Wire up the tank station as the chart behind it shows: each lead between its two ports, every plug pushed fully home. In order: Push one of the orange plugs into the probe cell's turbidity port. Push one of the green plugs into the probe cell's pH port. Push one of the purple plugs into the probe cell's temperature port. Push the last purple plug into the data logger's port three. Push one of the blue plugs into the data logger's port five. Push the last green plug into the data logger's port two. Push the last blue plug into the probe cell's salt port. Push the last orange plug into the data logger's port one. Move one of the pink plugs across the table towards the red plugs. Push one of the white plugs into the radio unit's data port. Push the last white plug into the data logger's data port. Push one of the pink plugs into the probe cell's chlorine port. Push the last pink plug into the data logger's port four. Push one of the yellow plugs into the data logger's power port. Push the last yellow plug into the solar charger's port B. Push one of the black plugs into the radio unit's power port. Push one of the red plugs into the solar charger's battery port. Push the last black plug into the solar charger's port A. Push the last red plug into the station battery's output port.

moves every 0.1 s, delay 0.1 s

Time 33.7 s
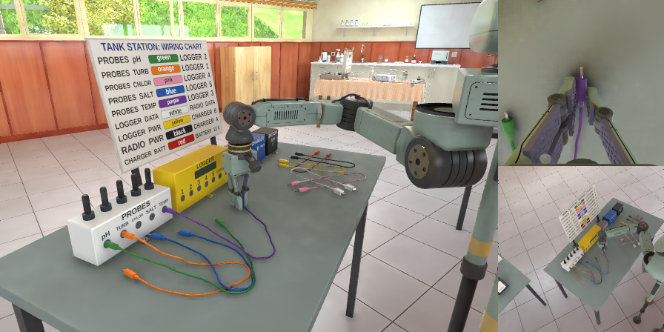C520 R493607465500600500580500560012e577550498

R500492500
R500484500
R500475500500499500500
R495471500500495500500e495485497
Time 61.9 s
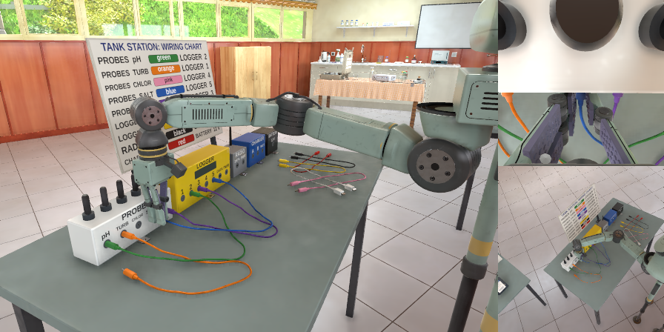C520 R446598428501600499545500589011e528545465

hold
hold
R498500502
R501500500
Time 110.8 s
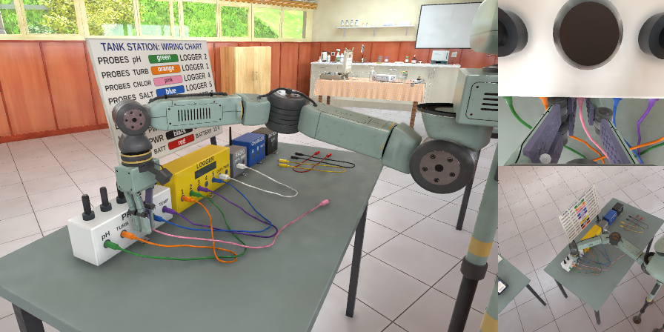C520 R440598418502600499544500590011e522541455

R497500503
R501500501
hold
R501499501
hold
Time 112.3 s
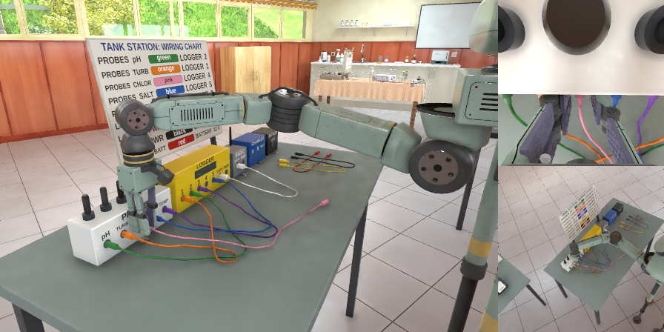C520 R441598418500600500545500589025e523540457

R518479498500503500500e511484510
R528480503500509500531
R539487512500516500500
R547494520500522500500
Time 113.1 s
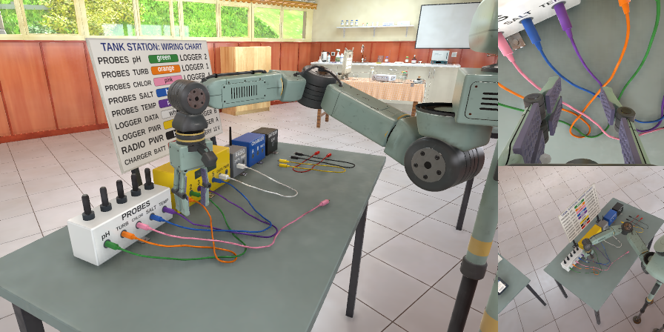C520 R471589428499600501578501562053e547528479

R558501529499530499500
R557500527499529499500
R559500527499529498500e559507521
R558500528500529498500e560510517
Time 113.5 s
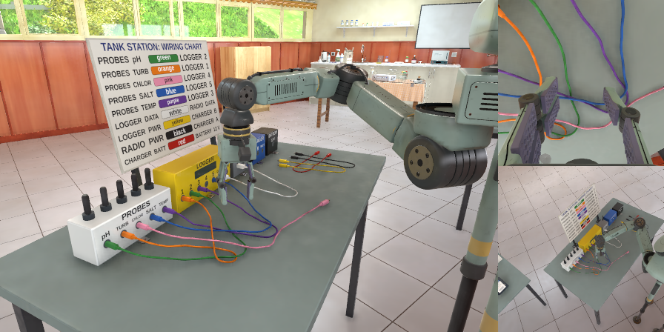C520 R495589440498600500597502523056e571528491

R558501528500530499500e566503510
R557500527500529499500e569497503
R558500527499529499500e572497496
R558500528499530499500
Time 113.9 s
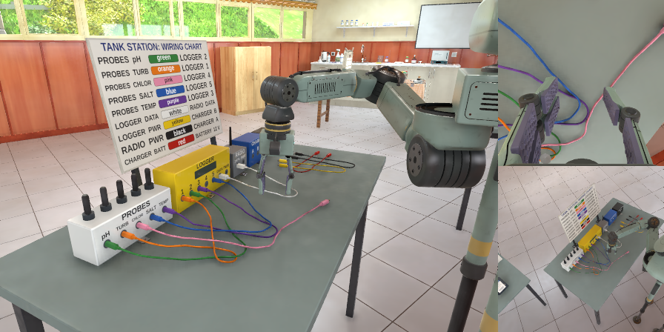C520 R520589452499600501598501481056e599529496

R558501528500530499500
R552504525500526499500
R543511521499522499500
R528514514499515499500
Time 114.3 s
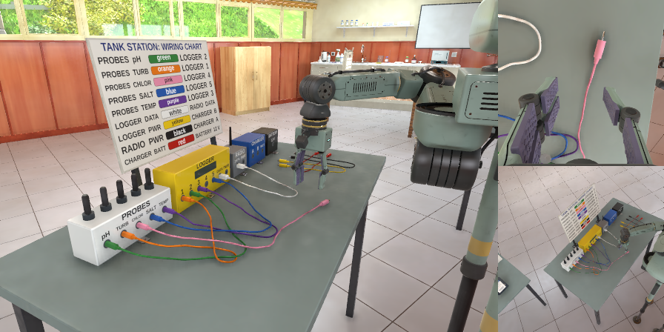C520 R544590464499600500581501442056e631531491

R516514507500508499500
R506509503
R501504501
hold
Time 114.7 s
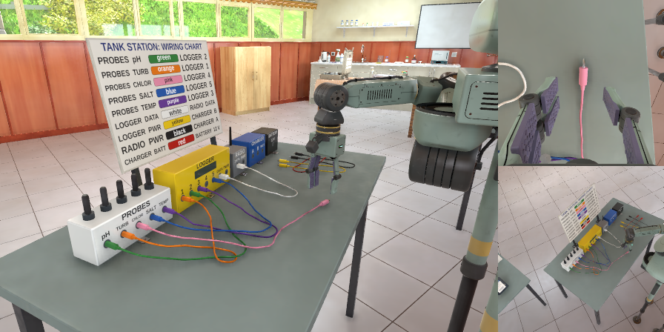C520 R552595468499600500572500431056e641534487

R500500500
hold
R501501500500502500474
R501504500500503500500
R501509500500503500500
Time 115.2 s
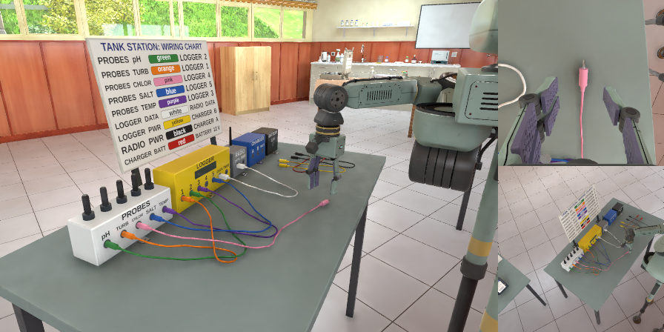C520 R552596468500600500572500430055e641534487

R500515499e499502501
R500518499
R500519500
R500516500
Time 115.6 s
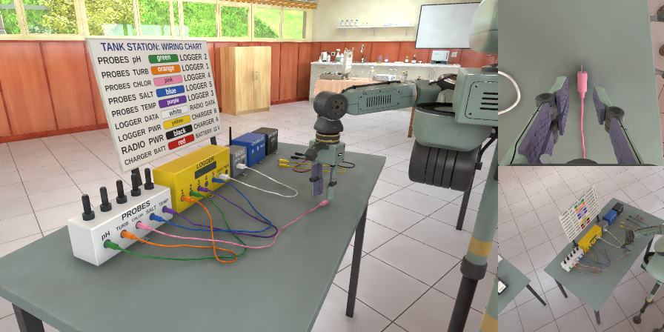C520 R552601468500600500570500428030e641535487

R500511500
R500506500
hold
hold
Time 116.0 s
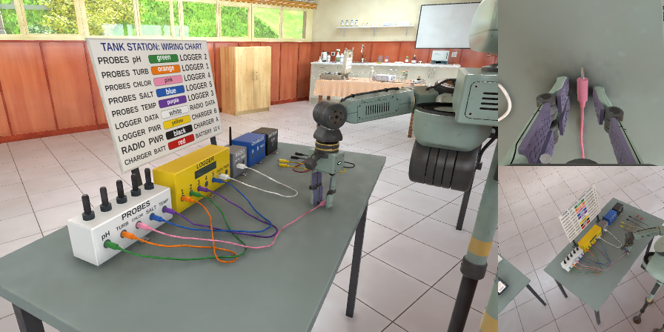C520 R552607468500600500570500428030e640538488

hold
R500500499
R499500499500500500470
hold
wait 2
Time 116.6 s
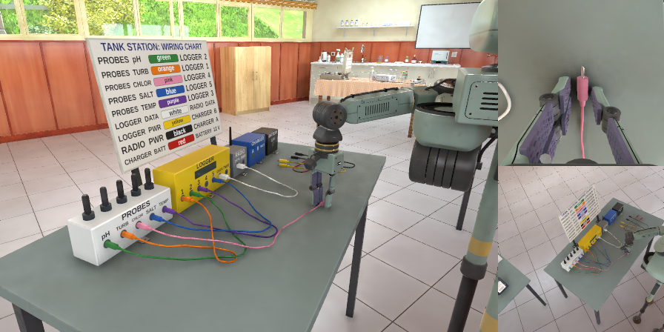C520 R552607468500600500570500428022e640538488

hold
hold
R500499500
R500495500
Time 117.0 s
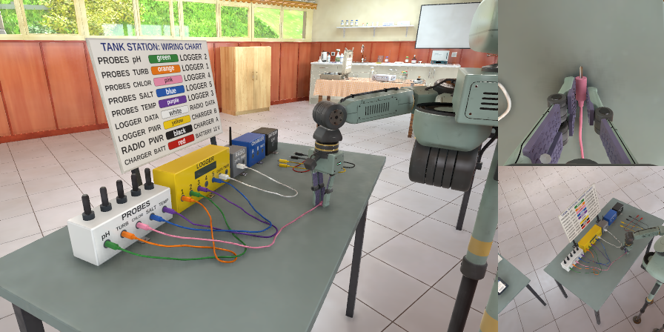C520 R552607468500600500570500428012e640538488

R500488500
R500477500
R499468500500499500500
R493467501500495499500
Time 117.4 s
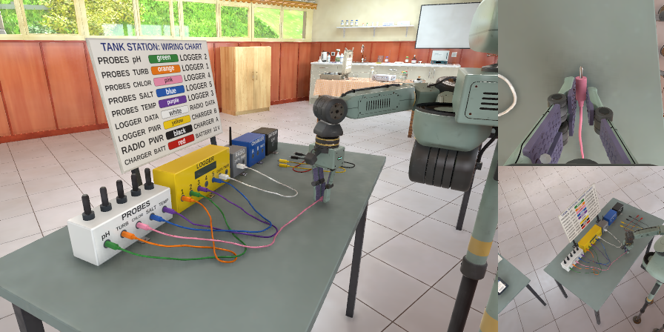C520 R552601468499600500570500428012e640536488

R484472502500488499500e482486505
R471482503500478499500
R460490505500469500500
R452496507500463500500
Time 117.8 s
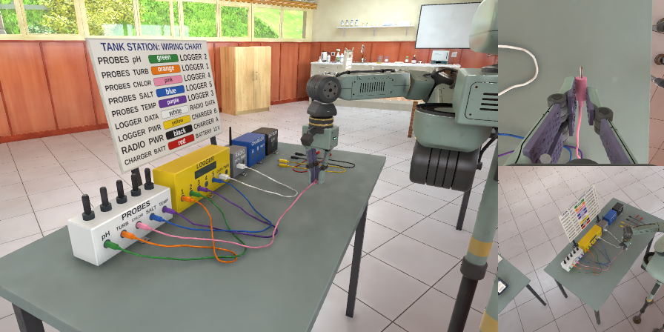C520 R545589468500600500582500443012e633531490

R449498507500459500500
R447499507500458501500e446511514
R447500507500459501500e448509509
R447500507501458501500e448508505
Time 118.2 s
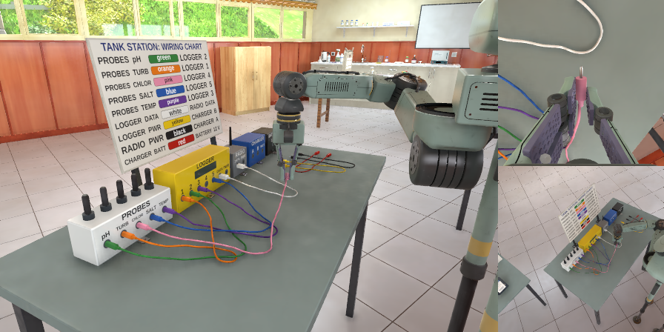C520 R523588471501600499600499498012e609535497

R447501507501458501500e449510502
R447502507500458501500e450511499
R448503508500459501500e452510496
R451507508501463501500e456511494
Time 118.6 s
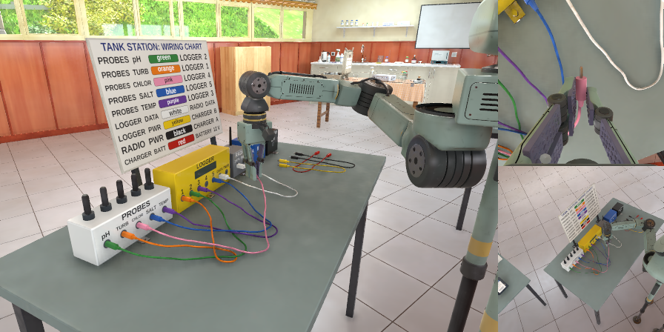C520 R501588474501600499582500557012e587539498

R457512508501470501500e464511493
R465518509501479501500e470511493
R475521509501490501500e480510495
R484517507501496501500
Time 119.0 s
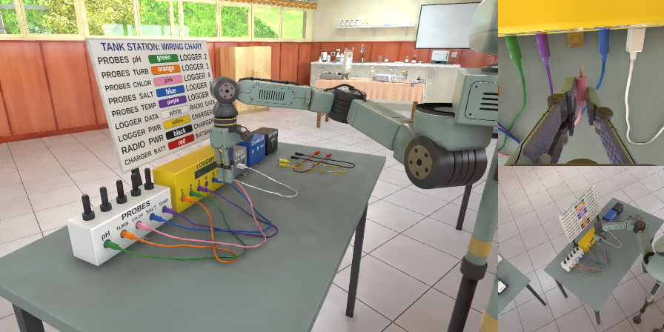C520 R482593477501600500549500587012e569544495

R492511505
R497506503500500501500
hold
R500500500
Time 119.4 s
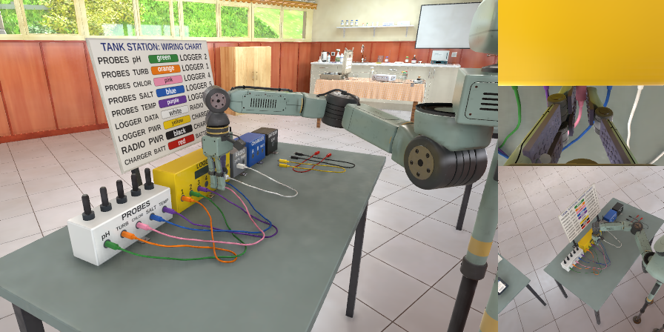C520 R477598479500600500546500589012e566547494

hold
hold
R497500500
R494500499500499500500
R494500500
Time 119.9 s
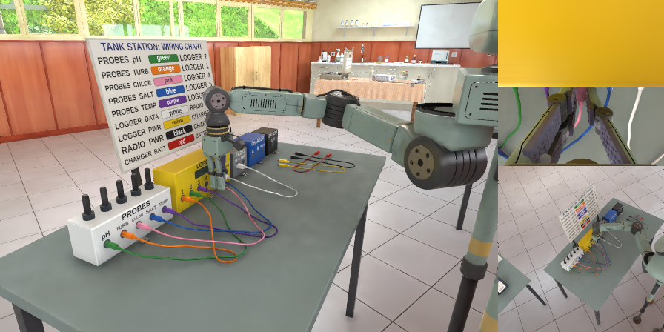C520 R477598479500600500546500589012e565547494

R494500502
R493499504500500501500
R491500505
R488499506
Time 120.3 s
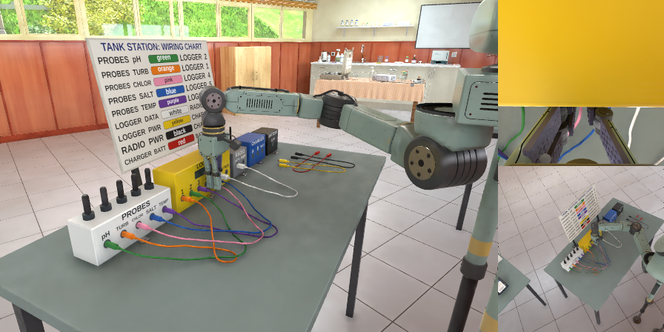C520 R474598480500600500545500589012e563547493

R488499506
R490500505
R493500504
hold
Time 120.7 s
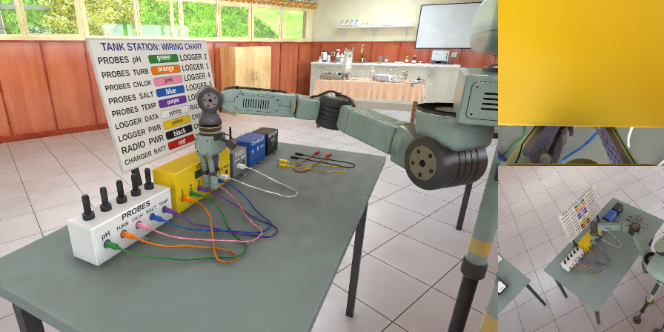C520 R472598481500600499544500590012e560548492

hold
R497499501
R501499499
R502499499
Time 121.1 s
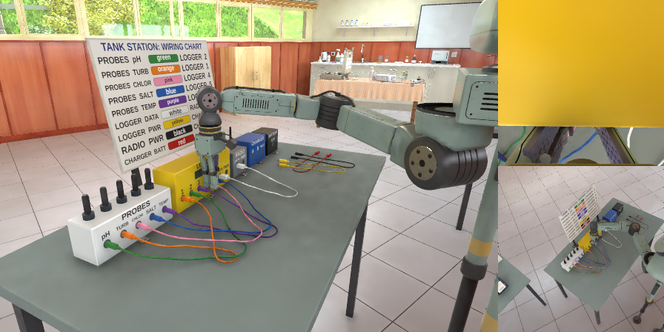C520 R472598481500600500545500589012e561548492

hold
R501499499
Re501497500
hold
hold
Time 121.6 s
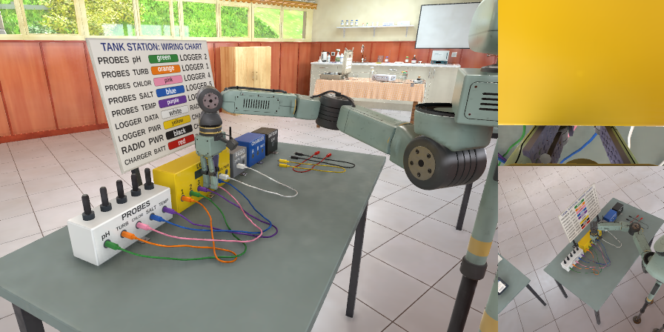C520 R472598481499600500545500589012e561547492

R501499499500500500513
hold
hold
hold
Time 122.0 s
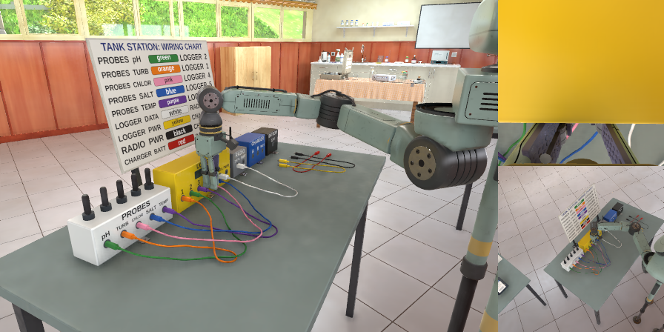C520 R472598480499600500545500589018e561547492

R501500500
R503495499
R507488498
R516482499
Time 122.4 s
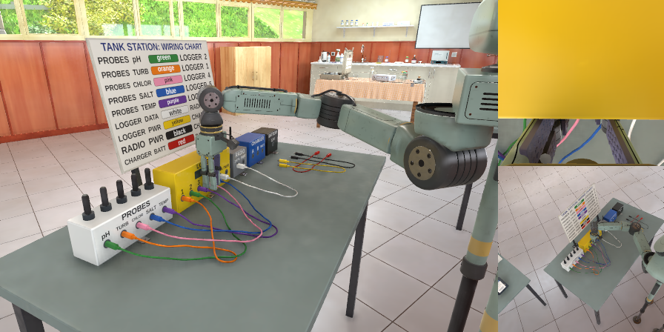C520 R472598480499600500545500589025e562547492

R526479503500499499531
R536485514500498499500e534491510
R544493525500498500500e545495512
R551498533500498500500e553502512
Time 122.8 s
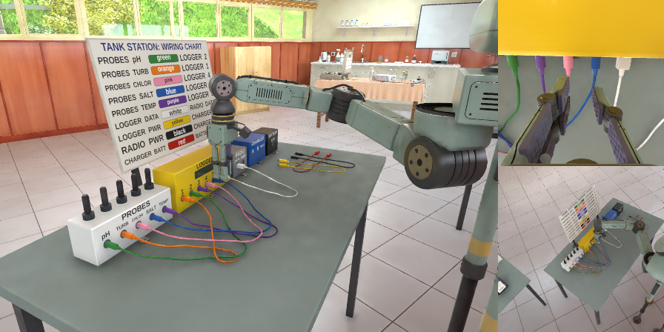C520 R483590483500600501544500590031e572543496

R555500537499497499500e555504509
R555500537499497499500e554504505
R556500538500497499500e553506502
R555500537500497499500e552504498
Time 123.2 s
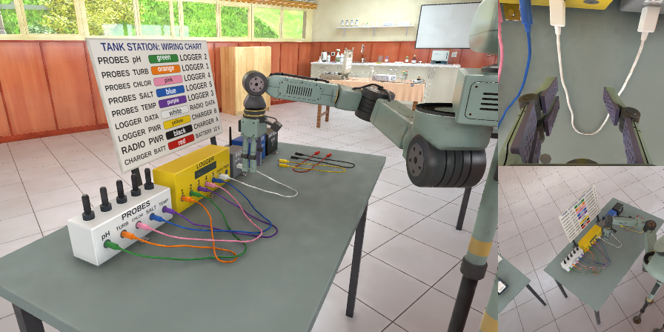C520 R506589498499600500540500592056e595544500

R556501538500497499500e551505495
R553503536500497499500e547500492
R546505531e539491490
R534507523500499499500e529492491
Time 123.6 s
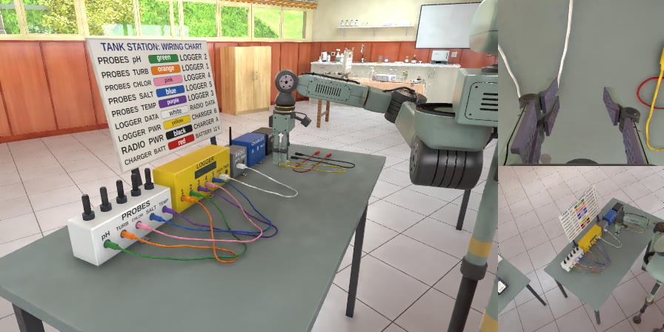C520 R529590514499600500536500593056e617546498

R522507514500499500500e516499495
R509505507
hold
R500500500
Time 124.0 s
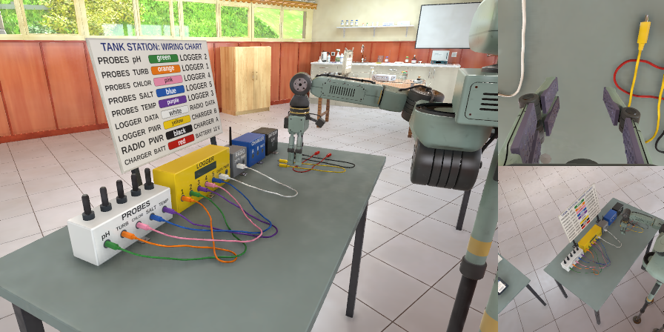C520 R540592521499600500534500594056e626544496

hold
hold
B504495500
B512486500
B521476500
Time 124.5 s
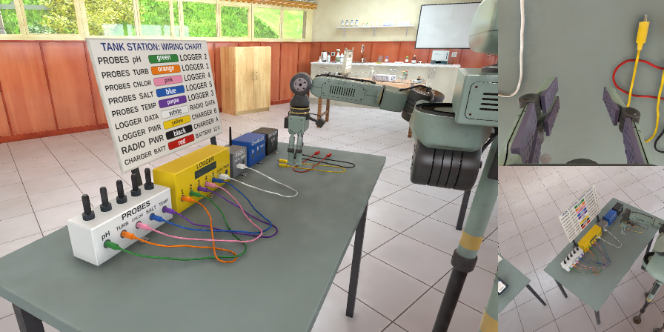C520 R540592522499600500535500594056e626544496

B528469499
B529467499
B528469499
B523474500
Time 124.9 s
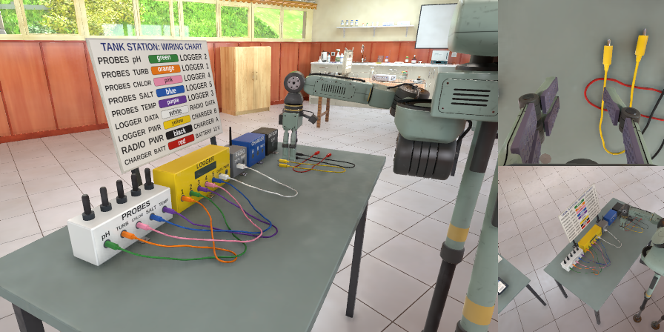C520 R536592538499600500535500594056e622544512

B515483500
B507492500
hold
hold
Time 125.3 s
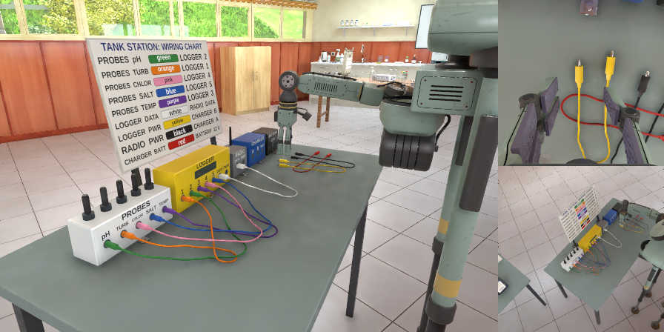C520 R533592549500600500535500594056e619544523

hold
hold
hold
R499504499500500500474
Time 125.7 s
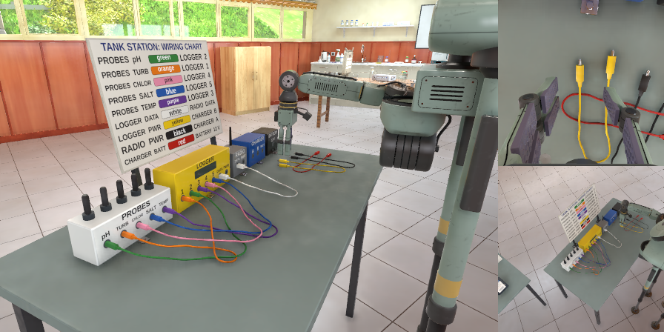C520 R533592548499600500535500594056e619544522

R499508498
R499515499
R500522500
R500525500
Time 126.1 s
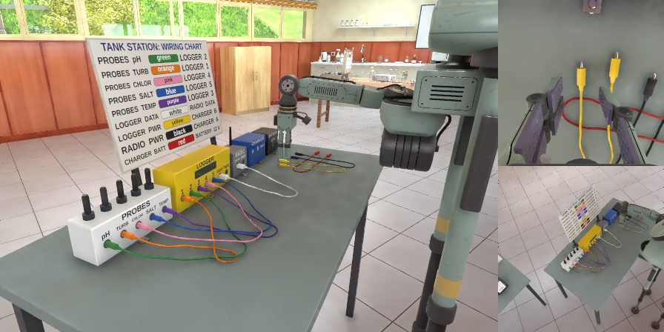C520 R533597548499600500535500594041e619546523

R500524500e500510501
R500517500
R500510500
R500505500
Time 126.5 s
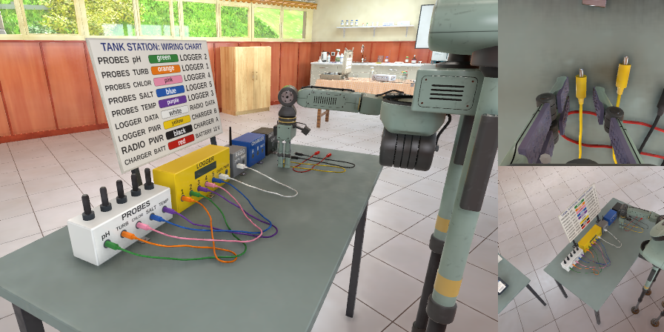C520 R533606548500600500535500594030e620551523

R500502500
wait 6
R499500499500500500470
hold
hold
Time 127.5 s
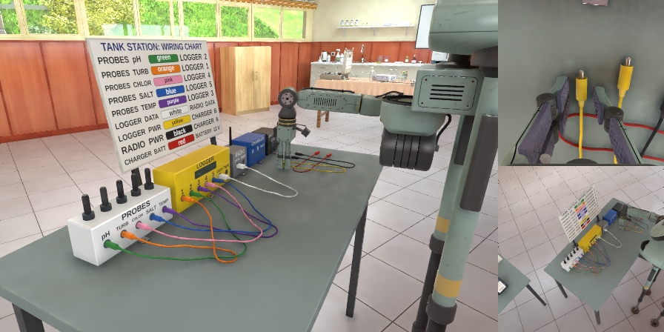C520 R532607548499600500535500594028e620552523

hold
hold
hold
hold
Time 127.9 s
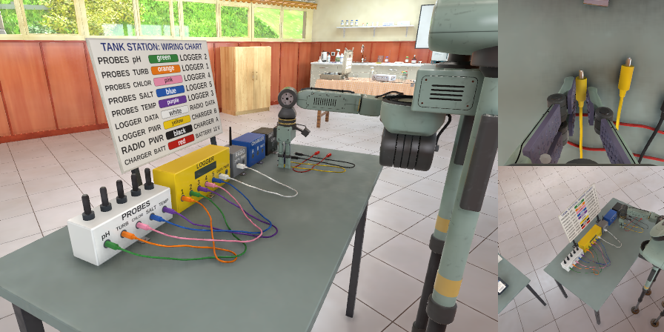C520 R532607548499600500535500594012e620552523

hold
R500497500
R500492500
R501483500
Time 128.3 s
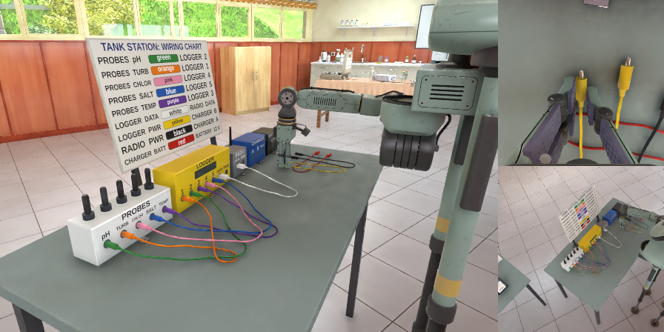C520 R532606548499600500535500594012e620552523

R501471500
R499465497e496480499
R497466492e497478498
R494471481500501499500
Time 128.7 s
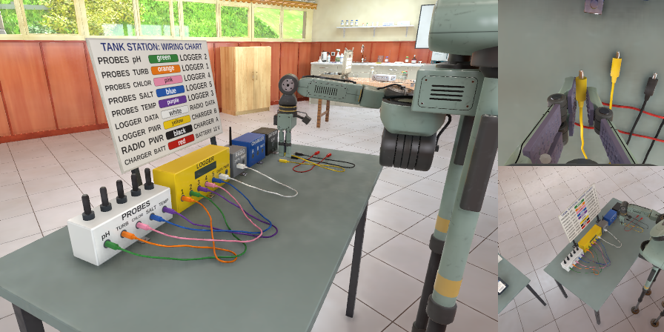C520 R532593547499600500535500594012e619546523

R489480469499502500500
R482488459499503500500
R476493454500503500500e482490503
R469496453500503500500e474488504
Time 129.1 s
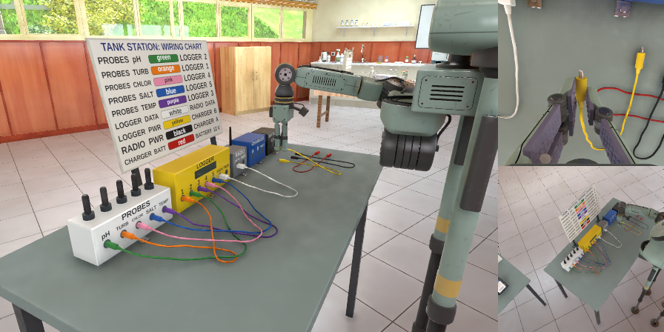C520 R527585532500600500538500593012e616541523

R464499454499503500500e466489505
R460502458499504500500
R454505459499504500500
R453510465
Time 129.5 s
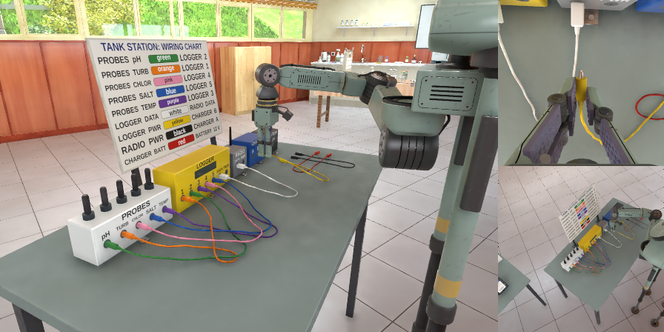C520 R511585513500600501543499590012e602536524

R456515475500502501500e456503501
R463521486e463504499
R472524497500501501500
R482522503
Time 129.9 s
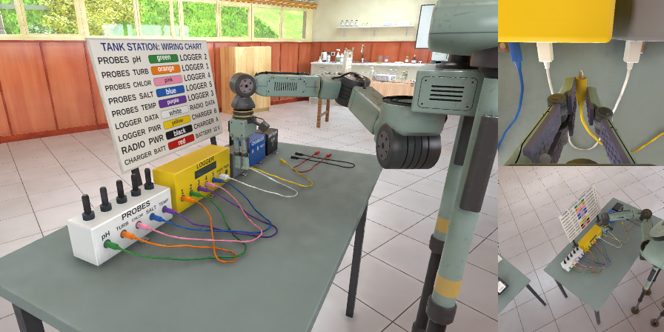C520 R493592503501600500545500589012e582537525

R490516505
R495508503
R498503501
hold
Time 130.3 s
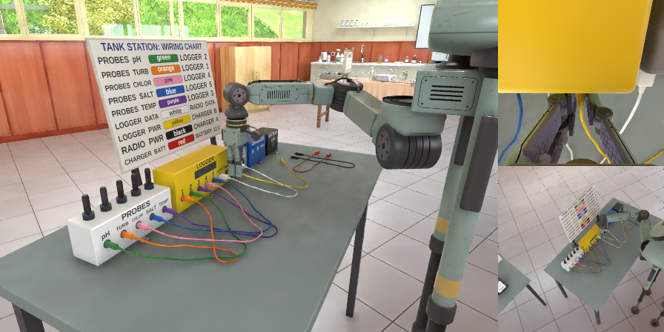C520 R489598504500600500545500589012e577541525

hold
hold
R498499502501500502500
R496499503502500503500
R495500503
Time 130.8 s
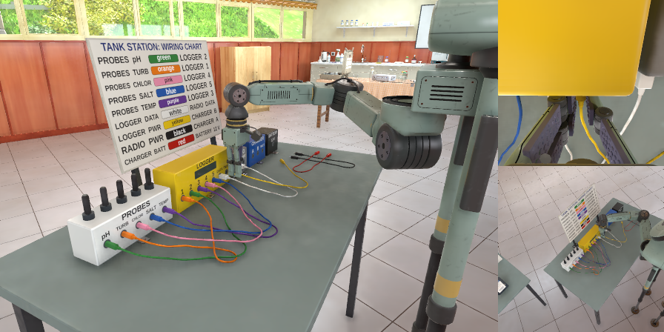C520 R489598505498600501545500589012e577541525

R495500503
R494500503
R494500503
R491499505
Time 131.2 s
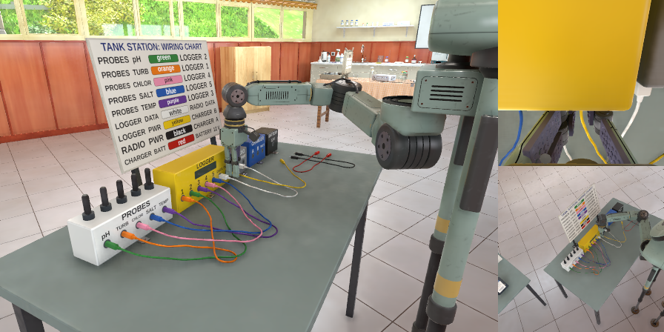C520 R487599506498600501545500589012e576541525

R488499507
hold
hold
R497500502
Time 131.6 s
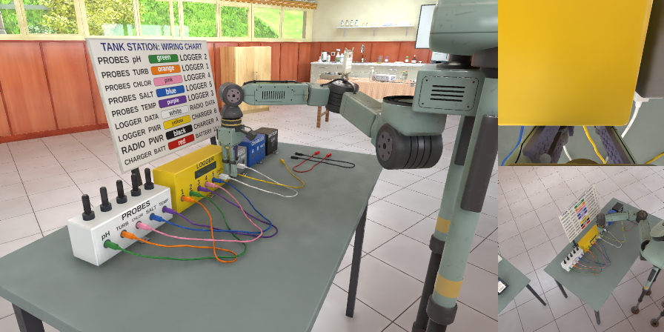C520 R485598507499600501545500589012e574542524

R500500501e508497501
R501499500e505495500
hold
hold
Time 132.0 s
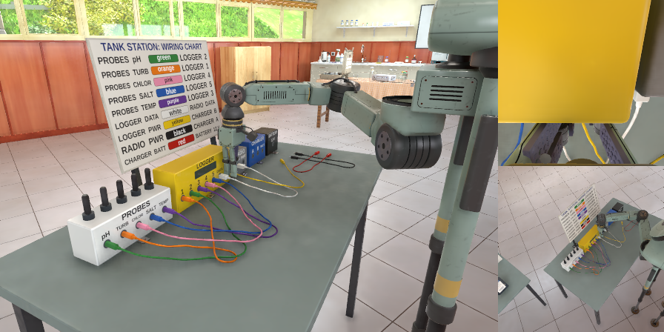C520 R485599507497600501545500589012e575541525

R500499500500500501513
hold
hold
hold
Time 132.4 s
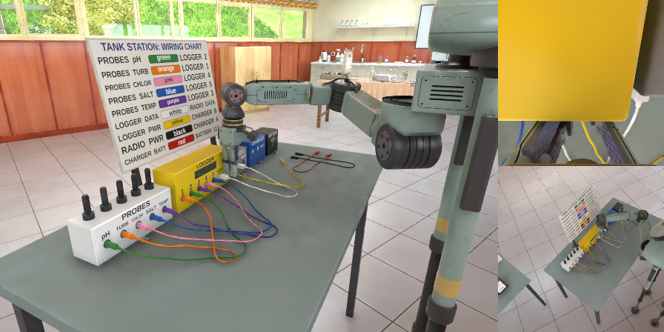C520 R485598507497600501545500589018e575541525

hold
hold
R502498500
R504493498500500499500
R509486498500501499500
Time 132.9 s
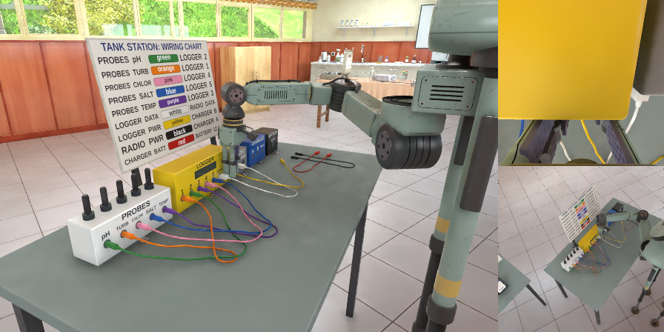C520 R485598507497600501545500589025e576541525

R516480500500503500500
R523481510499508500531
R527488524499513499500e529492501
R532495536499518499500e534494500
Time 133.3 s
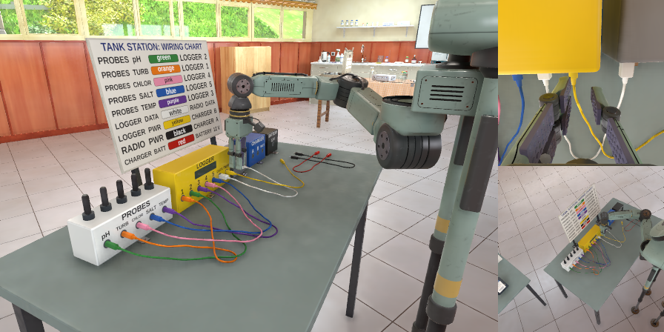C520 R492591508497600501551500586026e582537525

R535498544500522499500e537499500
R537499548500524499500e535501499
R538500550499525499500e535499497
R538501549499524500500e532500496
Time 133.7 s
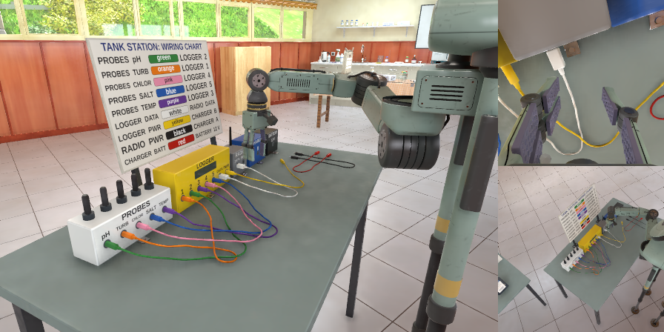C520 R506589526498600501575500567056e597536525

R539501549500524500500e529500495
R538502547500524499500e525501495
R533504543500521499500e519502496
R526506535500517499500e512503498
